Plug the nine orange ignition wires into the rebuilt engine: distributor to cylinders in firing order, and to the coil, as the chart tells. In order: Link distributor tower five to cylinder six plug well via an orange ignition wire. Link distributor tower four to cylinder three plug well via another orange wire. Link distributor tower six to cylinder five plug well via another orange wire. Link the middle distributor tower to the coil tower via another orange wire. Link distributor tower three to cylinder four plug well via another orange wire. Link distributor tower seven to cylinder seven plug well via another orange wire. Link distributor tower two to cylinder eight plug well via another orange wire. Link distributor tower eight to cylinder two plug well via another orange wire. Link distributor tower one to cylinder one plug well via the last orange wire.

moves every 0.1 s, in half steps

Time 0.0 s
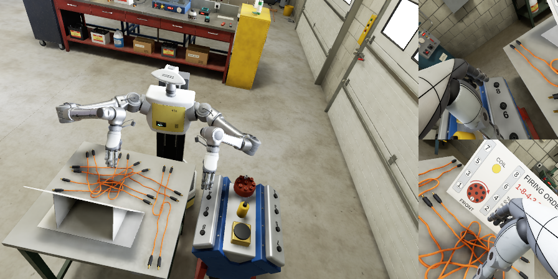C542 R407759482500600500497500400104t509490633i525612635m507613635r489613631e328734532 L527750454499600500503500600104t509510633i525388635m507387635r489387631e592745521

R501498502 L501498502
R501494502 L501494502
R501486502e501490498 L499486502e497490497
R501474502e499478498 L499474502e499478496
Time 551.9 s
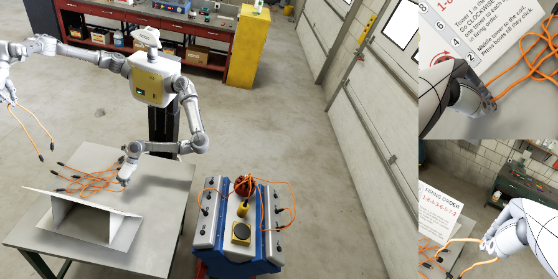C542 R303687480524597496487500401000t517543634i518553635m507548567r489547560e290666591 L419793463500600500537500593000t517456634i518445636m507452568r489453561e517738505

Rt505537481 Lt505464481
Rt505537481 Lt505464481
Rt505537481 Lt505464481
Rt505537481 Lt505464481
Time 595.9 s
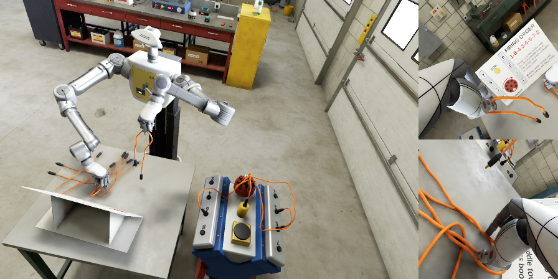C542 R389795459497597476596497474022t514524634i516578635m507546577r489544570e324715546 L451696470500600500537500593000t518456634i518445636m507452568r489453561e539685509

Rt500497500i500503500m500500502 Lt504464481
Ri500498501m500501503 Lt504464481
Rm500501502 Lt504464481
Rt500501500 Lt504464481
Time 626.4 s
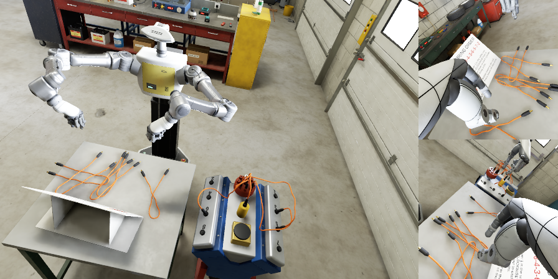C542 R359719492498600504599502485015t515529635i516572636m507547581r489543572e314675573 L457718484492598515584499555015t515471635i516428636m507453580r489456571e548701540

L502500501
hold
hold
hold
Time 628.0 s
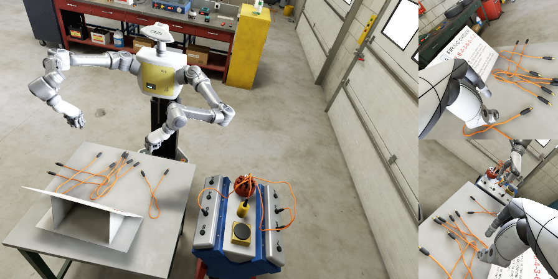C542 R360719491498600504599503485015t515529635i516572636m507547581r489543572e314675573 L455738482492598516584498555015t515471635i516428636m507453580r489456571e547710541

L490600492
L488598495
L488598495
L488598495
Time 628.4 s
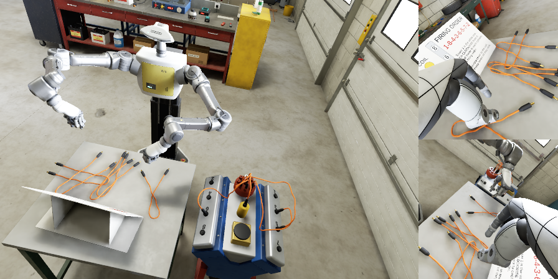C542 R360719491498600504599503485015t515529635i516572636m507547581r489543572e314675574 L453759480491598516584498555015t515471635i516428636m507453580r489456571e545722542

L490600494
L490598492
L490594492e477544506
L490586494e476538504
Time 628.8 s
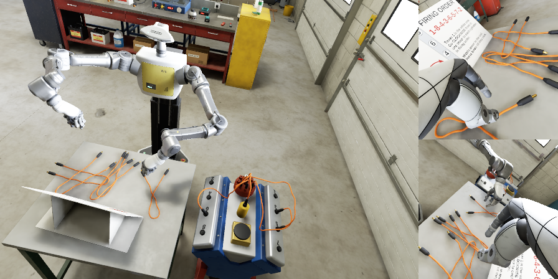C542 R360719491498600504599503485015t515529635i516572636m507547581r489543572e314675574 L451779478492598516584498555015t515471635i516428636m507453580r489456571e541732543

L493566498
L496542499
L498518501
hold
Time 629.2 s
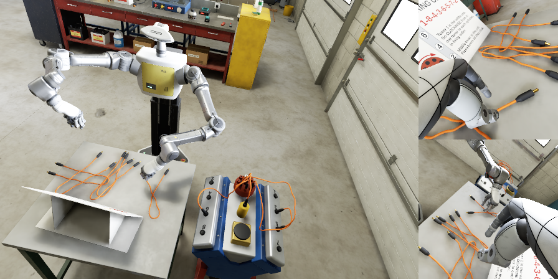C542 R360719491498600504599503485015t515529635i516572636m507547581r489543572e314675574 L450787477491598516584499555015t515471635i516428636m507453580r489456571e538737544

L502498501
hold
L501500504
L496502509
L490506517
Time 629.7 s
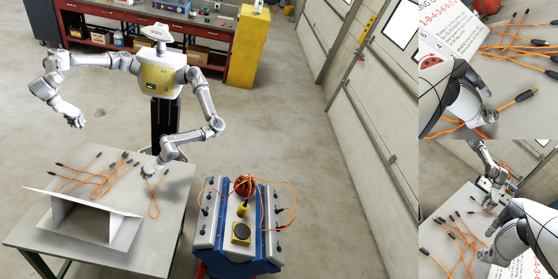C542 R360719491498600504599503485015t515529635i516572636m507547581r489543572e314675574 L449788478491598515584499555015t515471635i516428636m507453580r489456571e538737544

L481512530
L473520540
L468524545499500502500
L468528545
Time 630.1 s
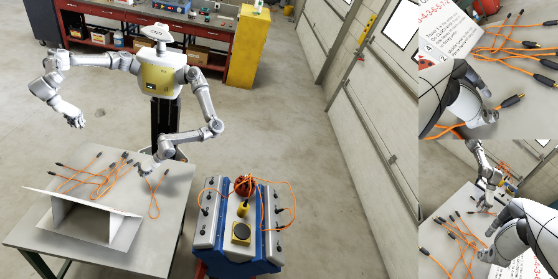C542 R359719491498600504599503485015t515529635i516572636m507547581r489543572e314675574 L443792486491598515584500555015t515471635i516428636m507453580r489456571e538741546

L475530538
L481530530
L490528519
L495524512
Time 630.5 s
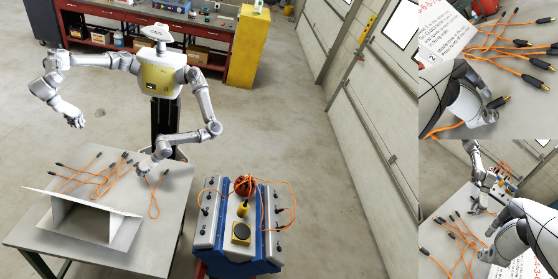C542 R359719491498600504599503485015t515529635i516572636m507547581r489543572e314675573 L439799491491598515584500555015t515471635i516428636m507453580r489456571e536747549

L500518506
L501510504
hold
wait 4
Lt501495500i500504500
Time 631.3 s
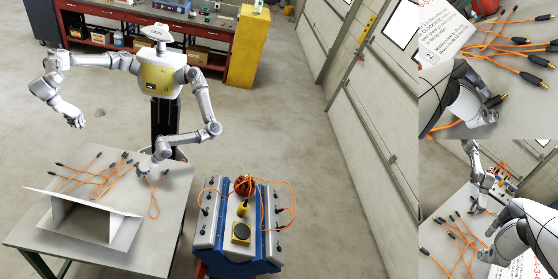C542 R359719491498600504599503485015t515529635i516572636m507547581r489543572e314675573 L439801491491598515584500555015t515471635i516428636m507453580r489456571e536748549

Lt501493500i500506500
Li500506500
Lt501494500i501506500
Lt501495500i501506500
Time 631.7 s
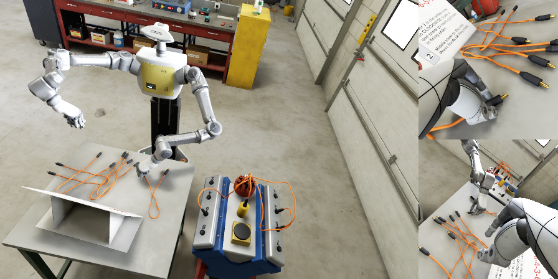C542 R360719491498600504599503485015t515529635i516572636m507547581r489543572e314675573 L439801491491598515584500555006t516465635i517434636m507453580r489456571e536748549

Lt501495500i501506500
L501500502t501492497i501508497
Lt502479492i503520491m500500497r500500497
Lt504467484i506531483
